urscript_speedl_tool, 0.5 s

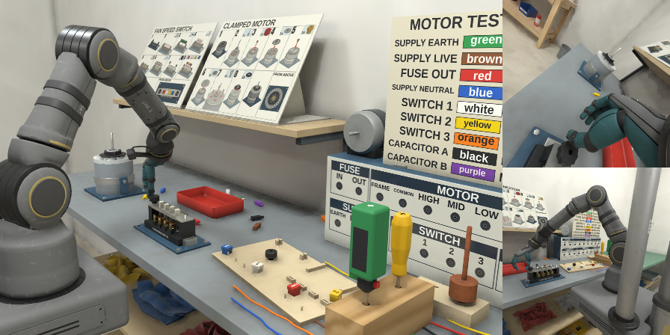R -262 355 1219, -1 100 -1, -40 0 92, 27, tips 23 22 104, 20 62 105, 5 62 105. Base. Camera 442, 0 23 97, 100 0 0

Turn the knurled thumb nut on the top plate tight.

speedl(in_tool([0.028, -0.040, 0.001, 0.00, 0.00, 0.00]), a=5)
rq_move(150)
set_thumb([-0.013, -0.011, 0.000])
set_index([0.000, 0.000, 0.000])
set_middle([0.000, 0.000, 0.000])
set_base([0.000, 0.000, 0.000])
